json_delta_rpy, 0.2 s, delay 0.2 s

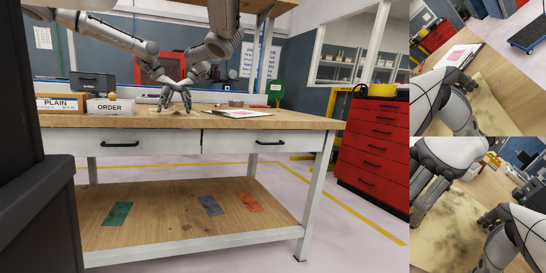R 744 -278 865, 0 2 -100, 0 100 2, 103, tips 9 -6 133, 25 113 135, 6 113 135, -11 113 131. L 606 -245 865, 0 -2 -100, 0 100 -2, 104, tips 9 10 133, 25 -112 135, 7 -112 135, -11 -113 131. Camera -224 -185 967, 94 -23 -25, -22 -97 6

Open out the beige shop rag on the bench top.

{"right": {"position": {"x": -0.7, "y": 3.5, "z": 10.4}, "rotation": {"roll": 0.0, "pitch": 0.0, "yaw": 0.5}, "grip": 0.81, "index": {"index_x": -0.1, "index_y": -6.7, "index_z": -0.2}, "middle": {"middle_x": -0.2, "middle_y": -6.6, "middle_z": -0.5}, "ring": {"ring_x": 0.0, "ring_y": -6.7, "ring_z": 0.0}}, "left": {"position": {"x": 0.2, "y": 0.0, "z": 5.6}, "grip": 0.80, "thumb": {"thumb_x": 0.6, "thumb_y": -3.4, "thumb_z": 0.2}, "index": {"index_x": -0.1, "index_y": 5.6, "index_z": 0.4}, "middle": {"middle_x": 0.0, "middle_y": 6.9, "middle_z": 0.2}, "ring": {"ring_x": 0.0, "ring_y": 6.8, "ring_z": 0.0}}}
